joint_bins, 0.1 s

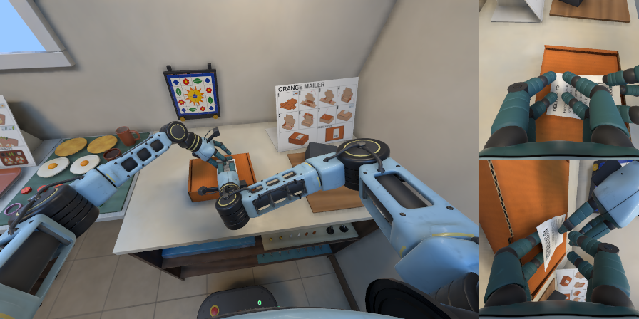R joints 77 21 -109 116 7 -90 108, 498 -14 112, 88 2 -47, 47 1 88, 34, tips 19 -29 131, 19 21 131, -19 21 131, -19 -28 131. L joints 65 23 -70 69 98 -58 38, 575 -18 102, 9 -70 -71, -99 -11 -1, 8, tips 19 12 131, 19 -12 131, -19 -10 131, -19 12 131. Torso joints 735. Base. Head -8 48. Camera 129 -10 584, 66 -9 -74, -14 -99 0

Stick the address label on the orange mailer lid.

128 128 128 129 128 127 128 71 128 128 128 128 128 128 128 128 128 128 128 128 128 128 128 128 128 128 128 18 128 128 128 128 128 128 128 127 128 128 128 128 128 128 128 128 128 128
